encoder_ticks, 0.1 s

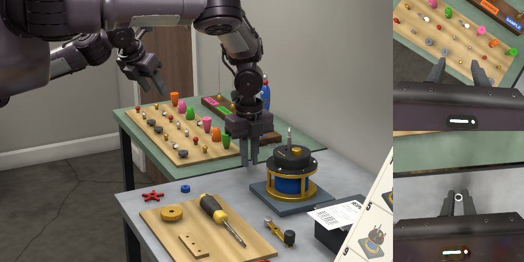R joints 88 38 -121 71 -59 8 -119, 550 -299 32, 0 0 -100, 90 -43 0, 15. L joints 23 10 -45 105 11 -92 37, 540 13 164, 52 0 -85, 4 -100 3, 49. Torso joints 780. Base. Camera -629 -1207 693, 69 63 -36, 67 -75 -4
3048,2480,672,2852,1378,2144,696,15,2309,2156,1539,3243,2177,1002,2472,49,780,0,0,2048

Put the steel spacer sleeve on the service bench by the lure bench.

3035,2473,671,2839,1387,2145,694,33,2308,2156,1540,3243,2177,1002,2471,49,780,0,0,2048
